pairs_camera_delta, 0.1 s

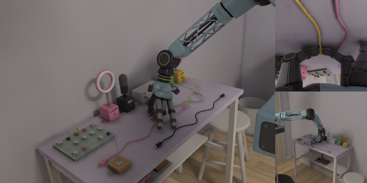R 77 122 1240, -22 95 20, 41 28 -87, 5, tips 0 -17 156, 30 121 160, 0 11 160, -30 106 171. Camera 625, -9 -91 -40

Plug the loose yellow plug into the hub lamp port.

position x=+0 y=-1 z=+0 rotation rx=+0.5 ry=-0.2 rz=+0.4 grip=-5 thumb thumb_x=+0 thumb_y=+18 thumb_z=-10 index index_x=+0 index_y=-8 index_z=+6 middle middle_x=+0 middle_y=-31 middle_z=-23 ring ring_x=+0 ring_y=-6 ring_z=+3
